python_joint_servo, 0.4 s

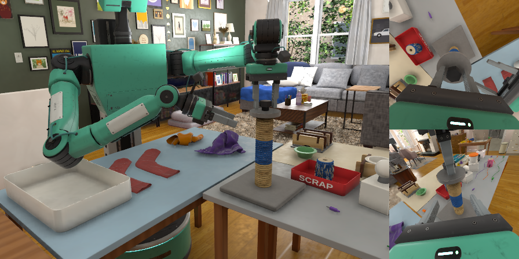R joints 54 13 -53 98 -133 50 7, 662 132 883, 49 79 -38, 85 -53 0, 79. L joints 97 31 -85 71 -87 101 17, 716 218 929, 0 0 -100, -40 -92 0, 45. Torso joints 466. Base. Camera 1381 -404 1098, -84 47 -26, 50 87 -3
right.servo_j([0.943, 0.229, -0.921, 1.709, -2.313, 0.866, 0.120])
right.gripper.move(0.079)
left.servo_j([1.697, 0.536, -1.478, 1.231, -1.524, 1.754, 0.293])
left.gripper.move(0.045)
torso.move(0.466)
base.move(0.000, 0.000, 0.000)

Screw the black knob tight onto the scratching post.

left.servo_j([1.700, 0.531, -1.484, 1.221, -1.521, 1.759, 1.152])
